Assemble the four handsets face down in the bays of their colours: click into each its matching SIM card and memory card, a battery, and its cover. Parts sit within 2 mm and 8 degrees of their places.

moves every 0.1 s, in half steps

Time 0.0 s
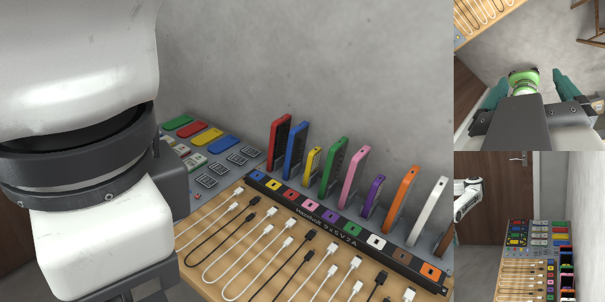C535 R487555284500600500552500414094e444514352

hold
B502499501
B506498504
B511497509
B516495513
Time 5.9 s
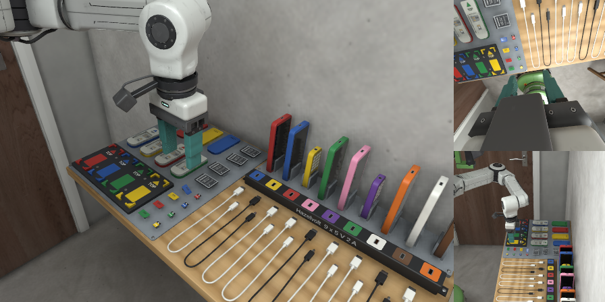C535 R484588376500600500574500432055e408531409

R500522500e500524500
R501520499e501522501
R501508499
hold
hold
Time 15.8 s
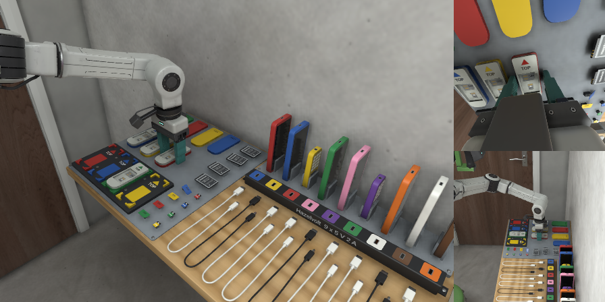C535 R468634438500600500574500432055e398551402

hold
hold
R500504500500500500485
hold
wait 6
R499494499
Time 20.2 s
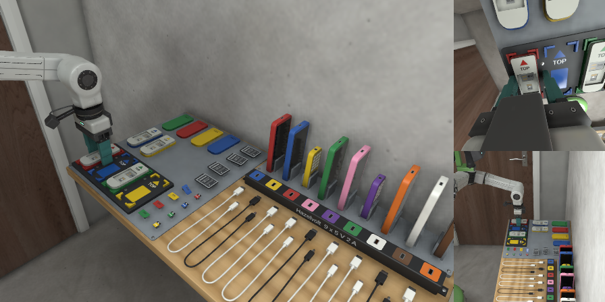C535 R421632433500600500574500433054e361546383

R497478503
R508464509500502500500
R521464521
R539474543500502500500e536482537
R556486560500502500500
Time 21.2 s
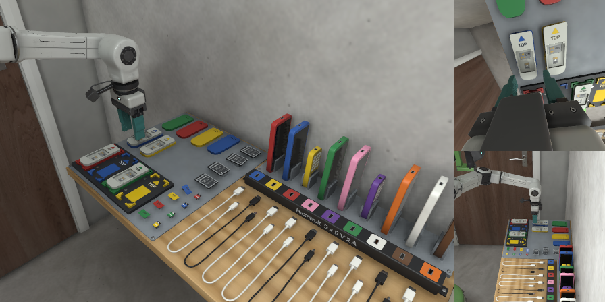C535 R440625455500600499572499431055e384544399

R520518520503504500500
R508516509
hold
hold
hold
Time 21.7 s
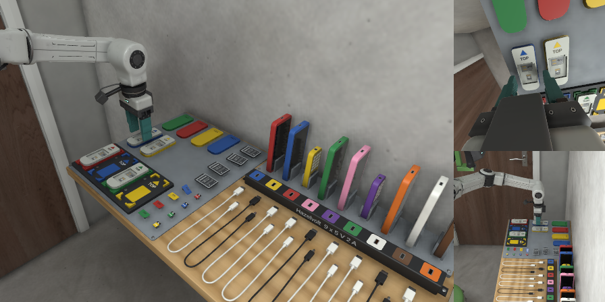C535 R443628458500600500571500429055e388545401

hold
hold
R507502507
R511506514
R510508510
R503510503
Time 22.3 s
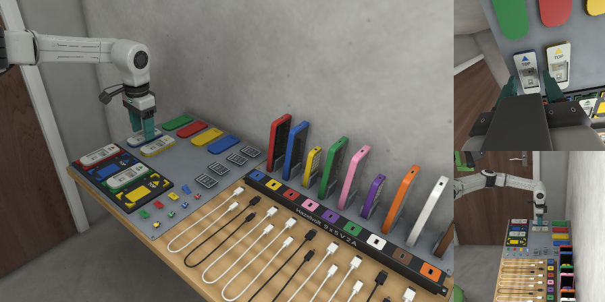C535 R444629460500600500571500429055e391546402

R500518500
R500524500
R500520500
R500512500
hold
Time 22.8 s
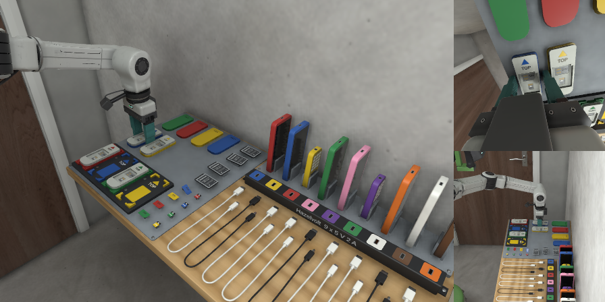C535 R444634460500600500571500429055e392549401

hold
R500504500500500500485
hold
hold
hold
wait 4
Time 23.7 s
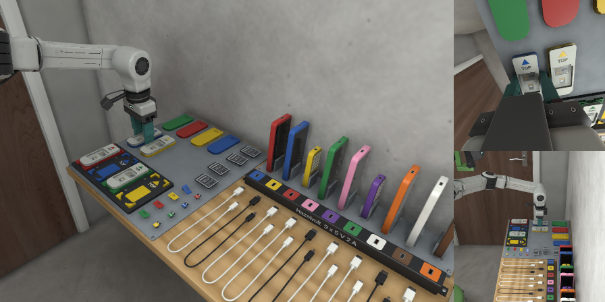C535 R444634460500600500571500429044e392549401

R499494499
R499478499
R499460493
R495454480500498500500
R486462457e455476491
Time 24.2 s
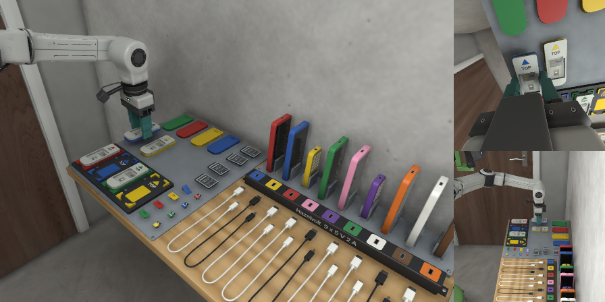C535 R444626457500600501571500430044e388546401

R477476433e437480478
R470490415500498500500e430492468
R470496406e428496461
R471500408497498500500e437498461
R471500413497498500500e444498463
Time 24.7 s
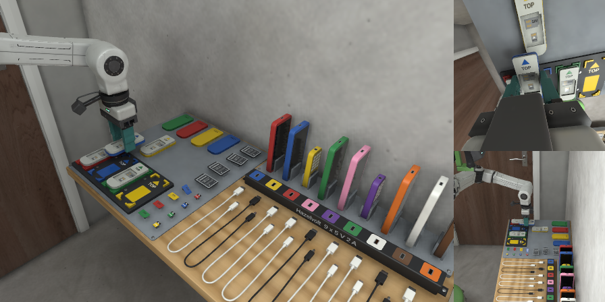C535 R437624437500600501572501431044e371543392

R477504425e454500467
R479508439500498500500
R486514457
R492518474499498499500
R497516489
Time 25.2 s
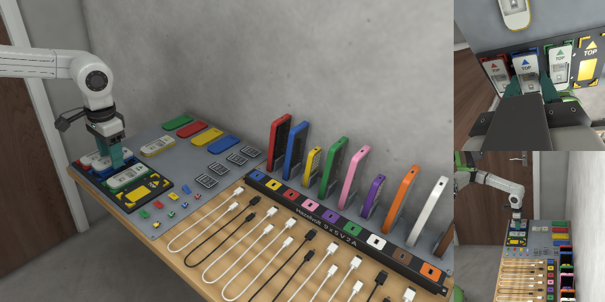C535 R432627423501600500574500432044e362544385

R500506497500498500500
R500500500
hold
hold
R500506500
R500514500
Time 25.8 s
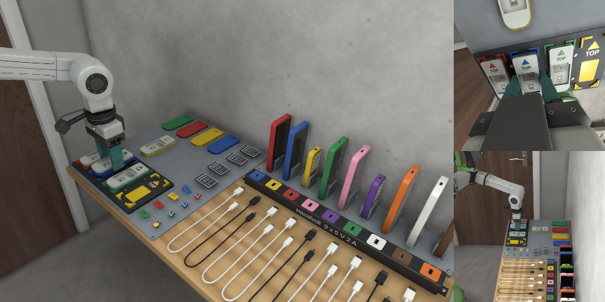C535 R432629423501600501574500433044e362545385

R500516500
R500512500
R500510500
R500508500
R500506500
